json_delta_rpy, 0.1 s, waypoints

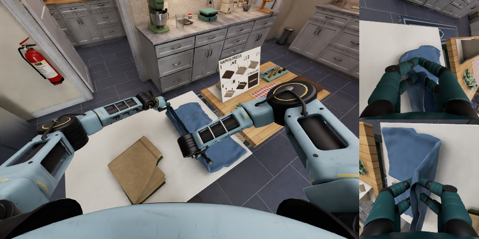R 361 -107 169, 29 -34 -89, -58 67 -45, 0, tips 18 -11 128, 19 5 127, -19 7 128, -19 -8 128. L 656 90 180, 57 -35 -74, 21 -81 55, 0, tips 19 3 131, 19 -6 132, -19 -9 130, -19 4 131. Base. Head 0 54. Camera 128 1 759, 58 0 -81, 0 -100 0

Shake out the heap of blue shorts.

{"right": {"position": {"x": -12.0, "y": 19.4, "z": -19.4}, "rotation": {"roll": -0.4, "pitch": -0.7, "yaw": -0.3}, "thumb": {"thumb_x": 0.1, "thumb_y": 19.8, "thumb_z": -10.2}, "index": {"index_x": 0.0, "index_y": -26.0, "index_z": -17.0}, "middle": {"middle_x": 0.0, "middle_y": -28.8, "middle_z": -19.3}, "ring": {"ring_x": 0.0, "ring_y": 28.8, "ring_z": -19.6}}, "left": {"position": {"x": -11.7, "y": 19.5, "z": -21.0}, "rotation": {"roll": -0.3, "pitch": -2.0, "yaw": -0.8}, "thumb": {"thumb_x": 0.0, "thumb_y": -24.7, "thumb_z": -16.2}, "index": {"index_x": 0.0, "index_y": 37.8, "index_z": -29.9}, "middle": {"middle_x": 0.0, "middle_y": 33.1, "middle_z": -23.0}, "ring": {"ring_x": 0.0, "ring_y": -35.4, "ring_z": -28.4}}, "base": {"forward": 0.0, "left": 0.1, "turn_left": 0.0}, "head": {"pan": -0.1, "tilt": 0.0}}
